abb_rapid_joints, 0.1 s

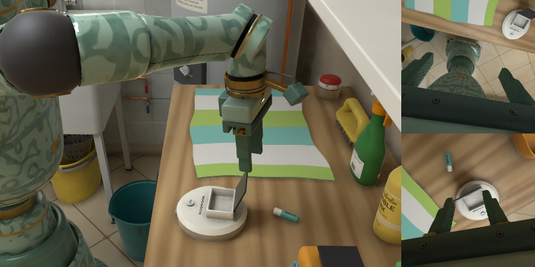R joints 122 32 -118 82 133 -92 95, 581 -219 1039, 11 -6 -99, -40 -92 1, 47. L joints 144 8 -100 70 -92 129 -163, 441 22 1280, 0 0 -100, 0 -100 0, 110. Torso joints 308. Camera 506 -796 1460, -2 84 -55, 100 2 0
T_ROB_R: MoveAbsJ [122.5,31.7,-117.8,82.3,133.0,-91.8,95.4], vmax, fine, tool0;
T_ROB_R: g_MoveTo 47.3;
T_ROB_L: MoveAbsJ [144.0,8.2,-100.3,70.1,-92.5,128.6,-163.3], vmax, fine, tool0;
T_ROB_L: g_MoveTo 110.0;
Set_torso [307.6];

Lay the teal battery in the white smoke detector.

T_ROB_R: MoveAbsJ [116.2,24.8,-117.7,71.3,129.3,-88.0,95.7], vmax, fine, tool0;
